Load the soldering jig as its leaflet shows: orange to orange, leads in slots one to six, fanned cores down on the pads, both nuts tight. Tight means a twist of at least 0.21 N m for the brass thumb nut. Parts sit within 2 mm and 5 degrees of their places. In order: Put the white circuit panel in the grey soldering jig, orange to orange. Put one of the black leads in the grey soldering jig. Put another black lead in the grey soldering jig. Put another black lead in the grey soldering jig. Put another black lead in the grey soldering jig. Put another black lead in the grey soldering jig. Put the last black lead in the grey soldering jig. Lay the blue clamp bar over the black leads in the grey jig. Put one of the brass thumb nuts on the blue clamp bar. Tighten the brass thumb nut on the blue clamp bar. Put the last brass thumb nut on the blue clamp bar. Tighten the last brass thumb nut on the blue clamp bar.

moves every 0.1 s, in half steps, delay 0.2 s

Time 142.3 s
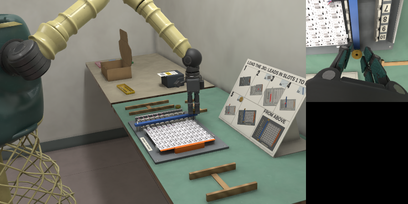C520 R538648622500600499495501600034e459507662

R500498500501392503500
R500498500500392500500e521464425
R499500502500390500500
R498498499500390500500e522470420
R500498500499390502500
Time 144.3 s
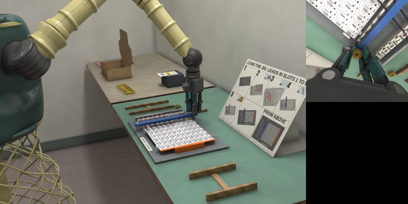C520 R538648622499600500443500582024e462502653

R499498502498538499500
R499500502498542499500
R499500502498570499500
R499500502498600499500
R498500503498612499500e479546557
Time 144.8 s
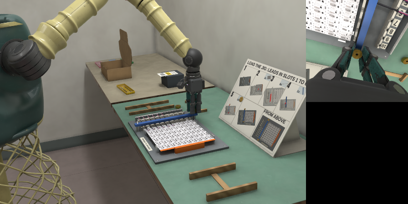C520 R538648622499600500474500597024e461505658

R498500503498610499500
R498500503498608499500
R498500503498608499500
R498500503498606499500e486542538
R498500503498606499500
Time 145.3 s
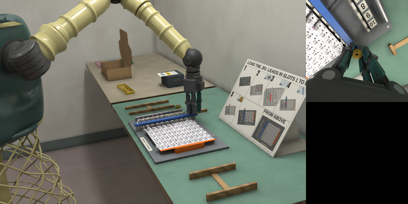C520 R538648622499600500567500574024e456517672

R498500503498606499500
R498500503498606499500
R498500503500608500500
R498500503500606500500
R498500503500606500500
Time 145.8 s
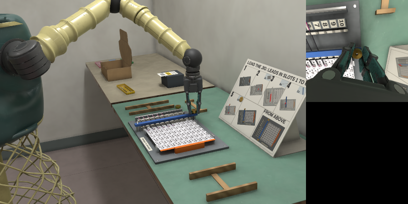C520 R538648622500600499599500484024e453528681

R498500503500606500500
R498500503500602500500e493522512
R498500503500566500500
hold
R498500503500504500500
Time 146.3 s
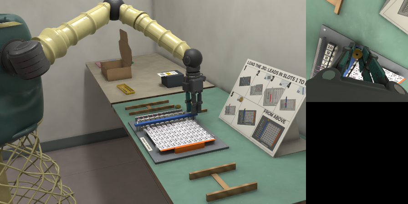C520 R538648622500600500541500409024e451537686

hold
hold
R499500502500500500500
hold
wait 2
R498500503500458500514
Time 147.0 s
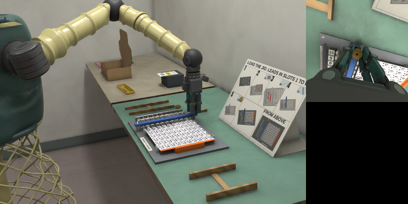C520 R538648622499600500530500405024e451537686

R498500503500418500510
R498500503500402500500
R498500499500396500500
R498498499500394500500
R498498499500394500500
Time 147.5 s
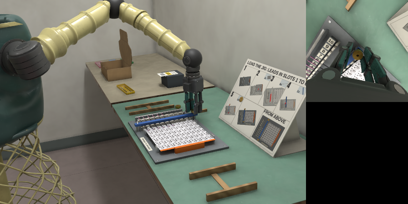C520 R538648622500600500577500436034e451534684

R498498499500394500500e508464477
R500498500500392500500
R498498499499392502500e511462472
R500498500500394500500
R500498500500394500500
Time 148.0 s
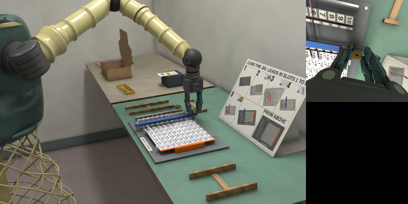C520 R538648622500600500595500530034e454525679

R498500499500392500500e513456461
R500498500500388500500
R500498500500386500500
R500498500499384502500e517450445
R498498499499384502500
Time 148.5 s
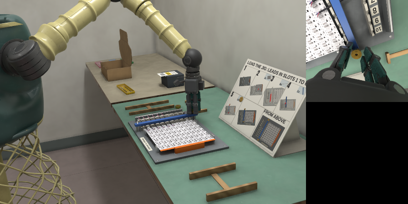C520 R538648622500600499524501597034e457514669

R498498499500384500500
R498498499502382501500e523452426
R500498500502382501500
R500498500500382500500e524460420
R500500500499384502500
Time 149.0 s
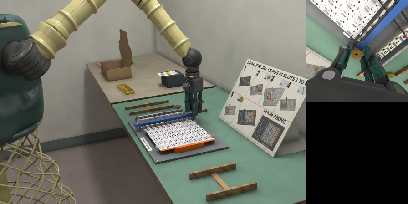C520 R538648622500600500425500566034e462501652

R499498502499384502500e523470419
R499498502500384500500
R498498499500414500500
R498498499500460500500
hold
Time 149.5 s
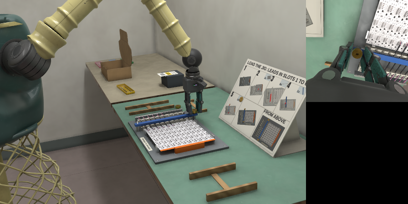C520 R538648622500600499406500465034e469492630

hold
hold
hold
R500500500500550500480
R499500502500600500500
